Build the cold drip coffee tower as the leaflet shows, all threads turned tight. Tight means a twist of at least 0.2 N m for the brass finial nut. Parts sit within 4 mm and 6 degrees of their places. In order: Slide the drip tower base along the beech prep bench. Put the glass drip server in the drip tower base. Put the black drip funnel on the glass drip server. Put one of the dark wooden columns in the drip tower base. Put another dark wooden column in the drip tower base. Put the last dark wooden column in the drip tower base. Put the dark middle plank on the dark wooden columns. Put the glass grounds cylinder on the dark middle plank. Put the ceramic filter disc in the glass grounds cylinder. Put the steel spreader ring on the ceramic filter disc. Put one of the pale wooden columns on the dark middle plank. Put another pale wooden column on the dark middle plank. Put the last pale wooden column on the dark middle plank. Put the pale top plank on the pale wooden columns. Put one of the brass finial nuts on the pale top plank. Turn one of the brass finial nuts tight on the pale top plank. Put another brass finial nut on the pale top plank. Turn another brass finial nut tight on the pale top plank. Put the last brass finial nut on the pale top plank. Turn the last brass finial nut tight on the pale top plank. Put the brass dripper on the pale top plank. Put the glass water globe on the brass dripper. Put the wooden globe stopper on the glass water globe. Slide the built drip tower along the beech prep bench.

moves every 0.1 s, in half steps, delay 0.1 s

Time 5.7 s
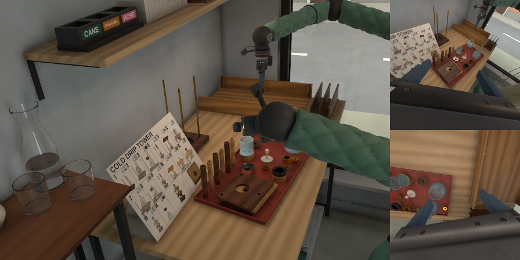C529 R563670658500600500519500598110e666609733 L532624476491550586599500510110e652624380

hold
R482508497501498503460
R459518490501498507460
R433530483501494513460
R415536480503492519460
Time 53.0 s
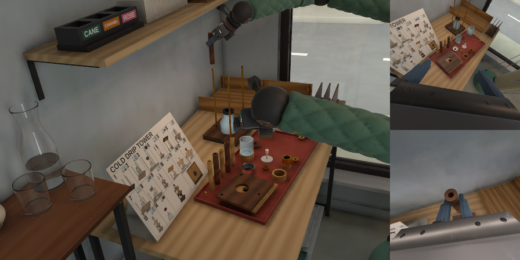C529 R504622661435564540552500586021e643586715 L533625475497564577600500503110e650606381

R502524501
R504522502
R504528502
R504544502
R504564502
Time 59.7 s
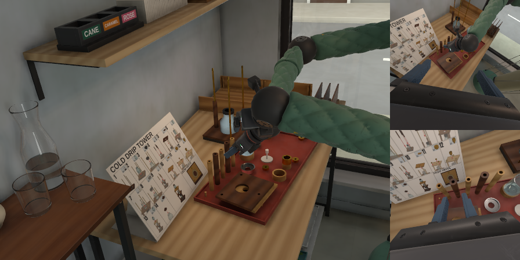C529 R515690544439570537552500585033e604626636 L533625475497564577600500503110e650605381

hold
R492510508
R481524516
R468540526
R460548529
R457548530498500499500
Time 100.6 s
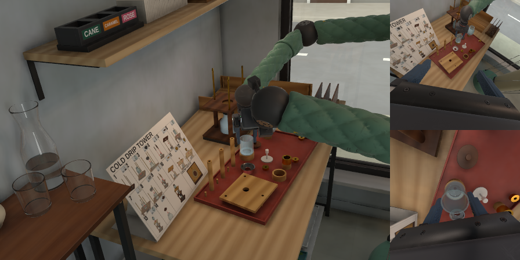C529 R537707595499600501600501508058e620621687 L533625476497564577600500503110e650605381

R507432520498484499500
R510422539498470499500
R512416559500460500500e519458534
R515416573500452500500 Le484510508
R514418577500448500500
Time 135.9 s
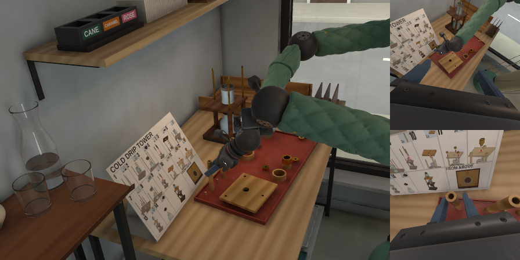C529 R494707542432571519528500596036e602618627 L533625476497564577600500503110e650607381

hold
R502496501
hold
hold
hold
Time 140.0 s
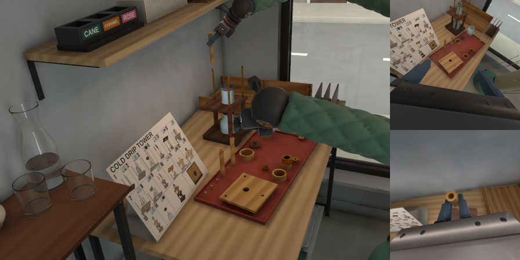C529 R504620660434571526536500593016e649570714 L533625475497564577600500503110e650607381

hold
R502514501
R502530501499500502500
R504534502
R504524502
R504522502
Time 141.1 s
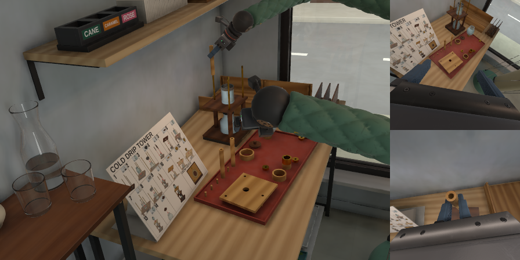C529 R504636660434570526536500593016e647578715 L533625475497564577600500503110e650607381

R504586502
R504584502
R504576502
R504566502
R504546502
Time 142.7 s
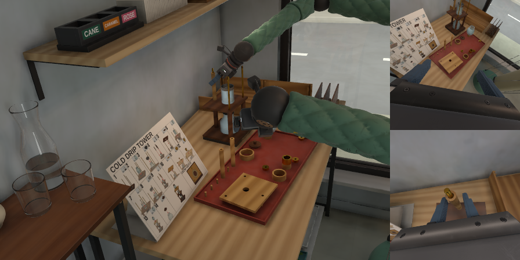C529 R505666660434570526536500593036e643591715 L533625476497564577600500503110e650607381

R537462489e503480499
R556448480
R571442469
R581464451
R584486433
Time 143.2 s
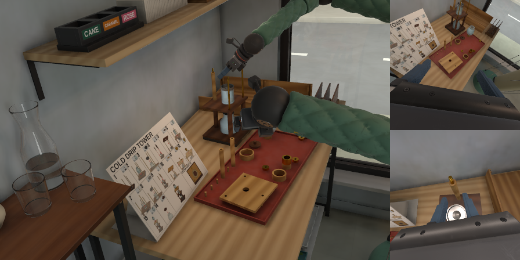C529 R519655653433570525536501593036e649584719 L533625475497564577600500503110e650607381

R577516419
R562534413e462510467
R545546406
R532550401
R516546398
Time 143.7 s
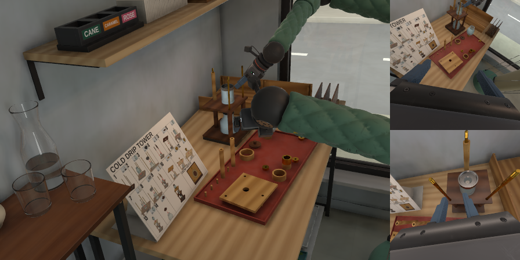C529 R533664629434570526536500593036e642586713 L533625475497564577600500503110e650607381

R503540393
R488534391e421524409
R480530390
R477530389
R477530393
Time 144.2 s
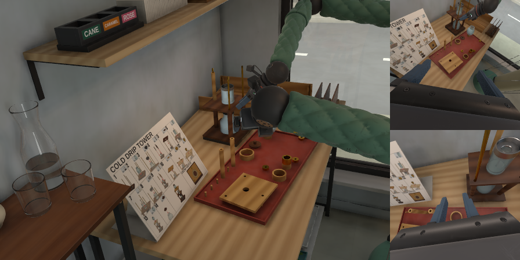C529 R530674601434570526537500593036e624592692 L533625475497564577600500503110e650607381

R477530393
R480532397500500500500
R483534394
R486536397
R490538399
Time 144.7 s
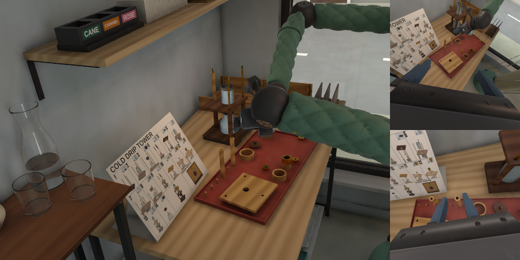C529 R524682575434571526537500593036e612598672 L533625475497564577600500503110e650607381

R493538406
R497528429
R501520451
R503508477
hold
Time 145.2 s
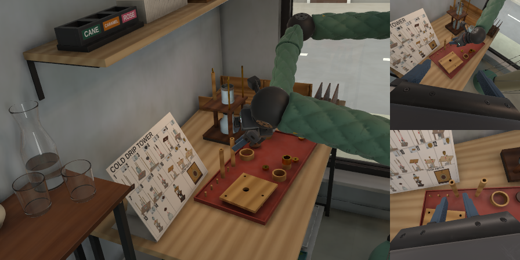C529 R522691555434571526537500593036e606606652 L533625475497564577600500503110e650607381

R503496503
hold
hold
hold
hold
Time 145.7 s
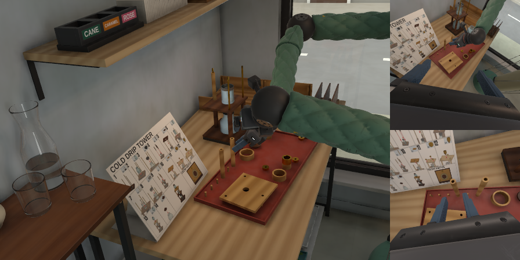C529 R522691555434570526536500593036e605606651 L533625475497564577600500503110e650607381

hold
hold
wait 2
R501496503
hold
hold
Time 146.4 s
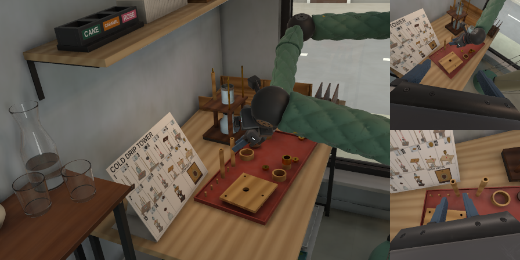C529 R522691555434570526536500593036e605606651 L533625475497564577600500503110e650607381

hold
R491508507
R478524512
R465540518
R457548521
R454550522500498500500
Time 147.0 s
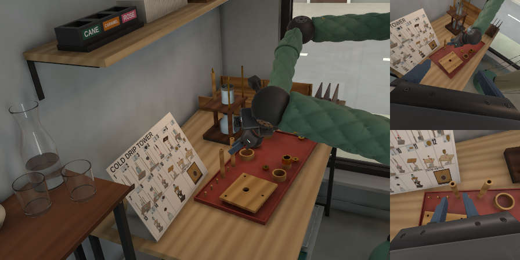C529 R517696557434571526537500593036e605610650 L533625475497564577600500503110e650607381

R457546519
R468534515
R479520509
R491508505
hold
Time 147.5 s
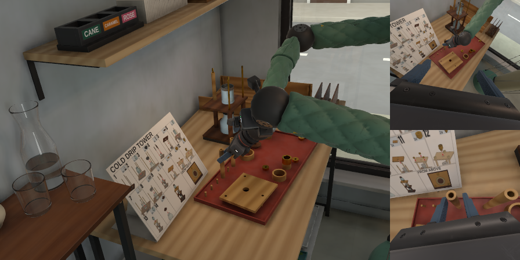C529 R507707561434571526536500593036e605617648 L533625475497564577600500503110e650607381

hold
R504496502500500500464
hold
hold
hold
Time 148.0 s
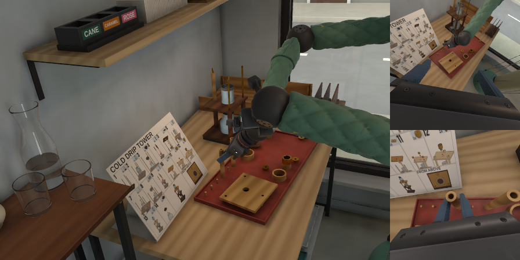C529 R507707562434571525536500593017e605617647 L533625476497564577600500503110e650607381

hold
hold
R503476503
R503456503
R502448505
R504452512500498500500
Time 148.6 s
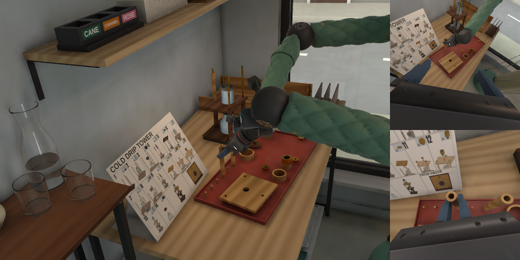C529 R507701562434571525536500593017e605613649 L533625475497564577600500503110e650607381

R507442525500496500500
R508426538500494500500
R510412549498492499500
R510404556498490499500
R511402557500488500500
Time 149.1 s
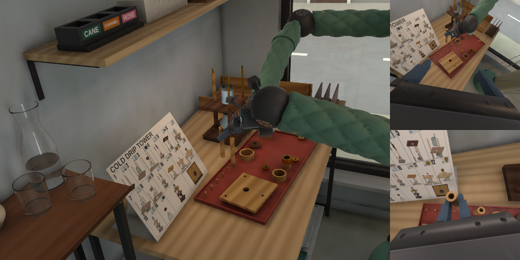C529 R508685570433571522531500595017e608604659 L533625476497564577600500503110e650607381

R511406557500488500500
R512408559500486500500
R514406562500486500500
R515406564500486500500
R515410564500486500500
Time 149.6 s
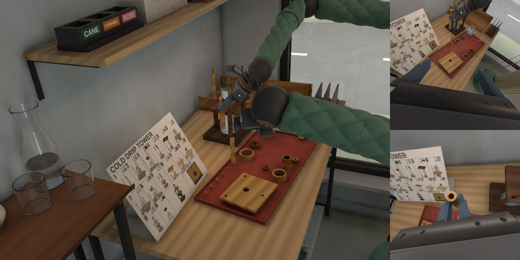C529 R511658587430571513518500598017e619586682 L533625475497564577600500503110e650607381

R515410569500486500500
R515414569500486500500
R517416570500486500500
R516416576500486500500
R518418577500486500500e550474553
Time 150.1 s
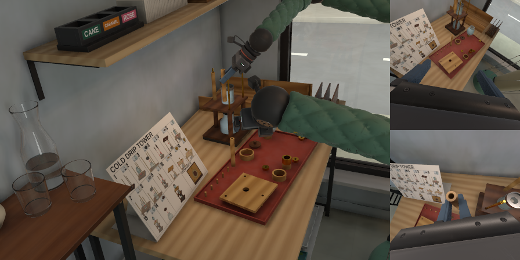C529 R514638603429570505506500600017e630578697 L533625476497564577600500503110e650607381

R517424579500488500500e549476548
R519424581500488500500
R519432579500490500500
R519448570500492500500
R514466560500494500500
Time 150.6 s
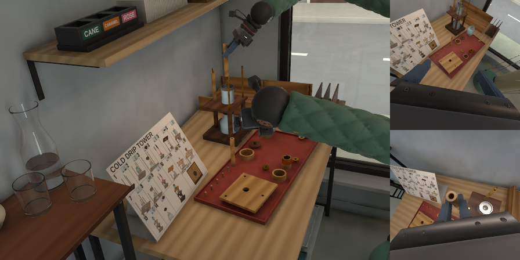C529 R519619625429571497495500600017e649571715 L533625476497564577600500503110e650607381

R508492538
R506510518
R504512506
hold
hold
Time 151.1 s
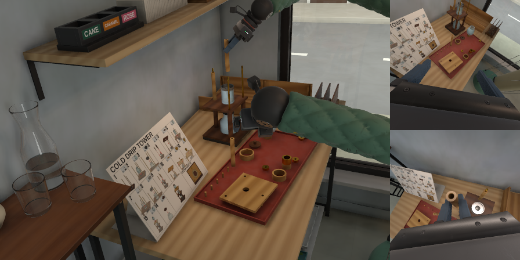C529 R520620630429571496494500600017e652572718 L533625475497564577600500503110e650607381

hold
hold
hold
hold
hold
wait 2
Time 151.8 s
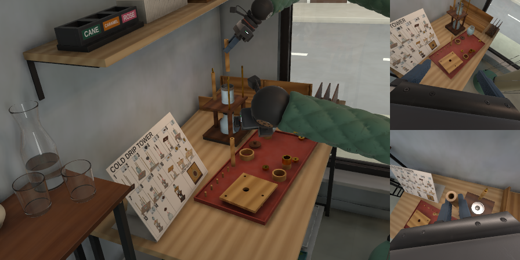C529 R520620630429571496494500600017e652572718 L533625476497564577600500503110e650607381

R502514501
R503528499
R503532499
R502524501e484514491
R504524502e486512492
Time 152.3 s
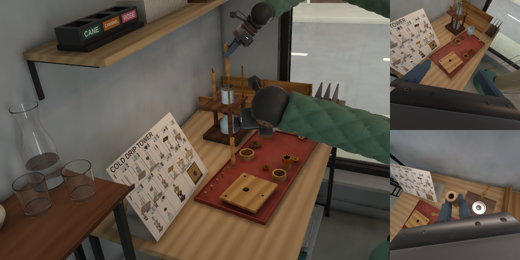C529 R519626629429571496494500600017e651575718 L533625476497564577600500503110e650607381

R504528502e484516491
R504546502e482528492
R504566502e479538493
R504578502499500502500e477544493
R504586502e477546493
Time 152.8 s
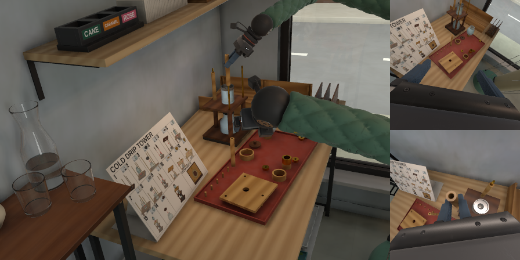C529 R520640629429571496494500600017e650581719 L533625475497564577600500503110e650607381

R504586502
R504586502
R502576501
R502564501
R504546502
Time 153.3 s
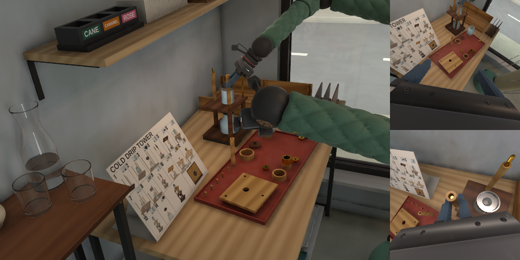C529 R520661629429570496494500600017e647592719 L533625476497564577600500503110e650607381

R504528502
R502510501
hold
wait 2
R504498502500500500520
hold
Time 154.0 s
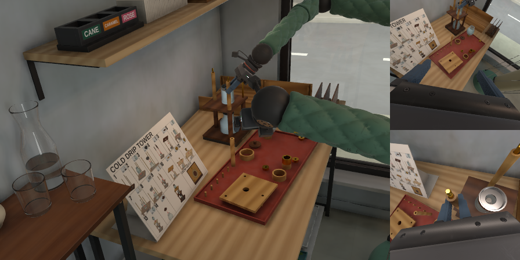C529 R520665629429570496494500600017e646594719 L533625475497564577600500503110e650607381

hold
R502498501
hold
hold
R512488503
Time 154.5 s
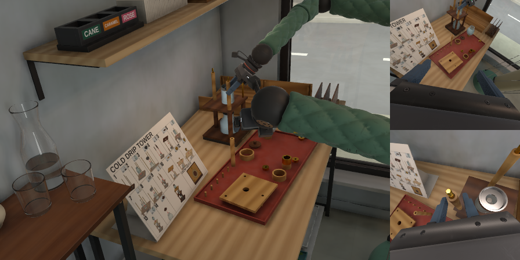C529 R520665629429570496494500600037e646594719 L533625475497564577600500503110e650607381

R526474504
R538464503
R541462500e507482503
R539476484500504500500e496484494
R535498462500508500500
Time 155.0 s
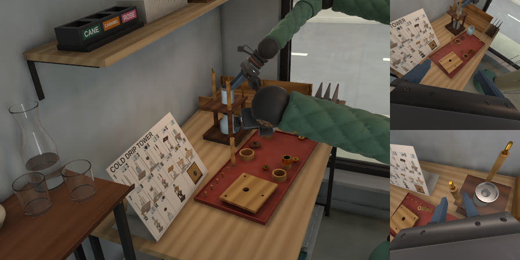C529 R528659628429570496495500600037e650590722 L533625476497564577600500503110e650607381

R530524439500514500500
R526540422500520500500
R522550414498524499500
R519554411500526500500
R513554415500528500500
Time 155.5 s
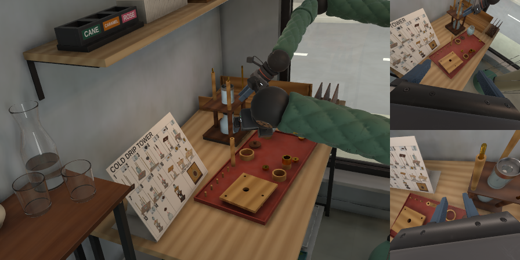C529 R533669608430570509513500599037e636596708 L533625475497564577600500503110e649607381

R509552415500528500500e418538399
R503552413500528500500
R496550414500526500500
R496552414500524500500
R501548418500520500500
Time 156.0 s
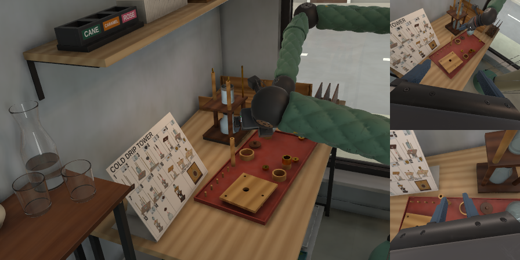C529 R533682587433571524534500594037e620604688 L533625475497564577600500503110e650607381

R505538431500514500500
R507526451500510500500
R507512473500506500500
R506504492
hold
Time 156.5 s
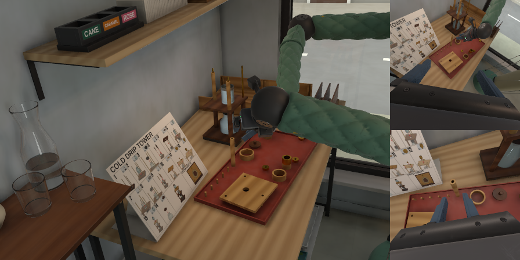C529 R534691573437571532544500590037e611612669 L533625475497564577600500503110e650607381

R502498501
hold
hold
hold
hold
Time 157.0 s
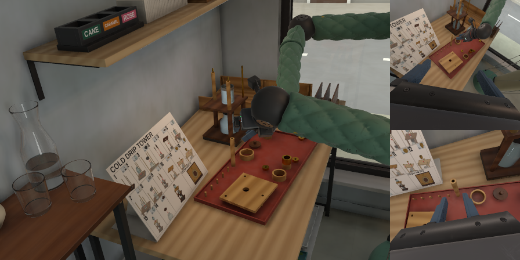C529 R534691573437571531544500590037e611612669 L533625475497564577600500503110e650607381

R502496501
hold
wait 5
R492510508
R479524515
R467538523
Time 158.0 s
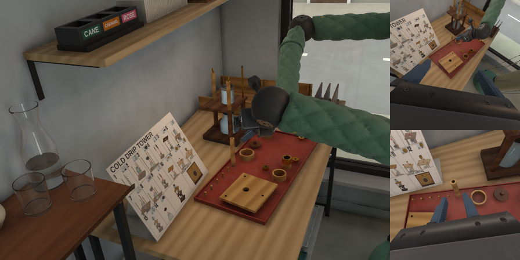C529 R531694574437571531544500590037e611613669 L533625475497564577600500503110e650607381

R456546527499500502500
R454552527
R460546523
R469534518
R479520513
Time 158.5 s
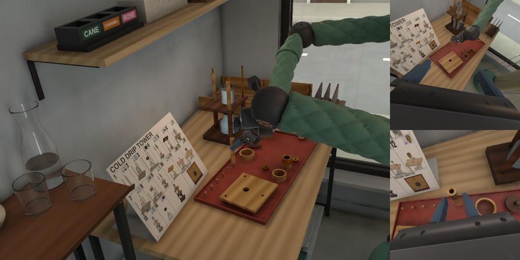C529 R520706580436571531544500590037e611620668 L533625476497564577600500503110e650607381

R492510508
hold
hold
R501496503500500500464
hold
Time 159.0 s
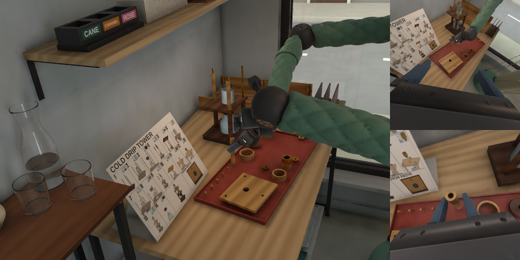C529 R519708581436571531544500590030e611621667 L533625475497564577600500503110e650607381

hold
hold
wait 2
R504476502
R504456502
R504448506
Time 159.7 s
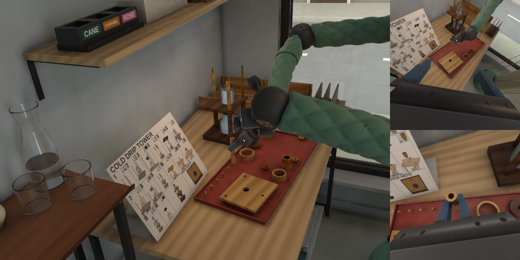C529 R519706581436571531544500590017e611621668 L533625475497564577600500503110e650607381

R507456514500502500500
R511444531
R518432546500504500500
R522416561500506500500
R525408566500506500500
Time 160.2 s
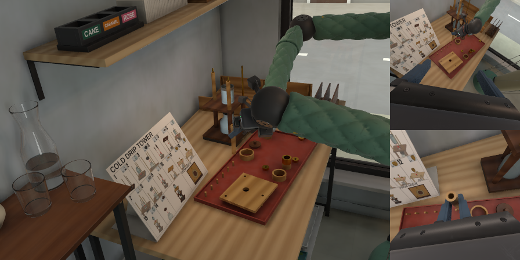C529 R521693586437570532545500589017e613612675 L533625475497564577600500503110e650607381

R523408570500508500500
R524408573500508500500
R522408574501508498500
R521410576501510498500
R522410578500510500500
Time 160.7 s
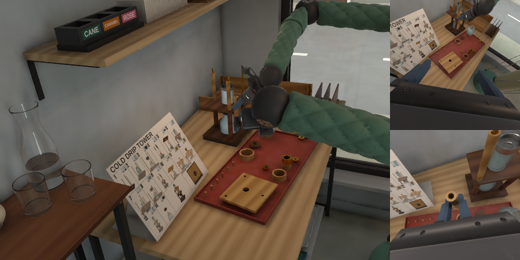C529 R526669604439570536551500586017e622598691 L533625476497564577600500503110e650607381

R522410578500510500500
R521412580500510500500
R522412583500510500500
R520414582500508500500
R520414584500508500500
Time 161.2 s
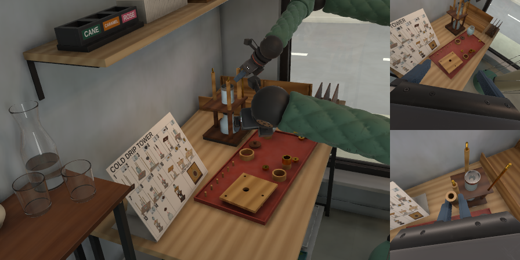C529 R532645627443571541559500581017e638585708 L533625476497564577600500503110e650607381

R520418584500508500500
R520418588500508500500
R519420590500508500500
R519426590500508500500
R517444579
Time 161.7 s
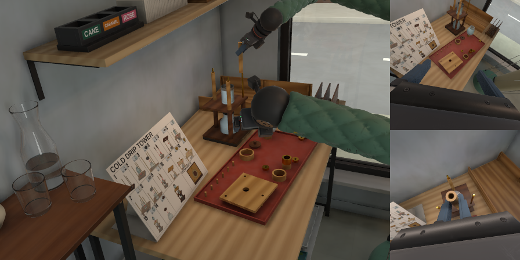C529 R536624649445571545564500577017e653578720 L533625476497564577600500503110e650607381

R515464564500504500500
R509490542
R504508521502502501500
R503512508
hold
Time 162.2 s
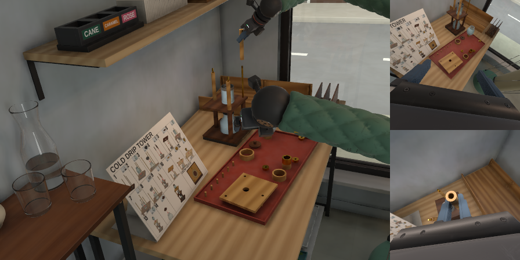C529 R538620661447571547566500575017e658578725 L533625475497564577600500503110e650607381

hold
hold
hold
hold
hold
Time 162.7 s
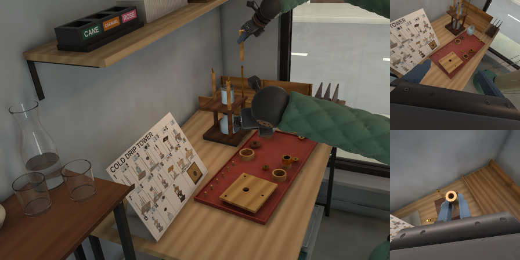C529 R539620661447570547566500575017e658578725 L533625476497564577600500503110e650607381

hold
hold
R504514502
R503528503
R503532503e484512491
R501524503
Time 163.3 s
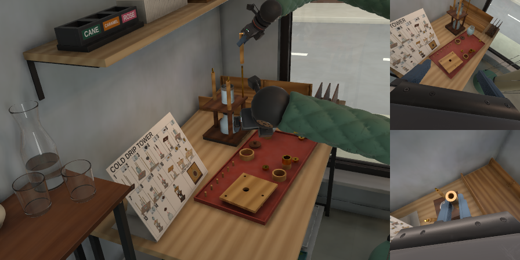C529 R538625661447571547566500575017e658580725 L533625475497564577600500503110e650607381

R502522501
R504528502
R504546502
R504564502
R504580502
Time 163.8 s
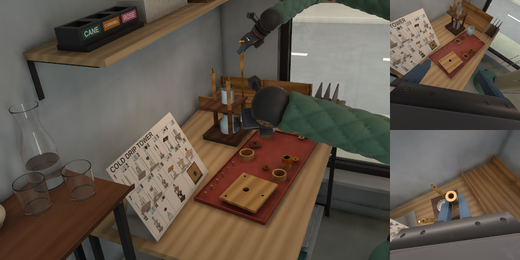C529 R538636661447570547566500575017e657584725 L533625475497564577600500503110e650607381

R504584502
R504588502
R504584502
R504576502e480532490
R504566502e479528487
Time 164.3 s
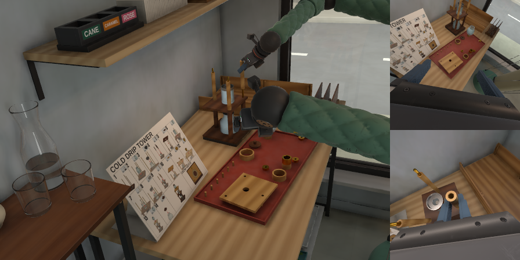C529 R538659661447570547566500575017e654594725 L533625476497564577600500503110e650607381

R502544501e481522488
R504526502e483522489
R504510502498500499500
hold
hold
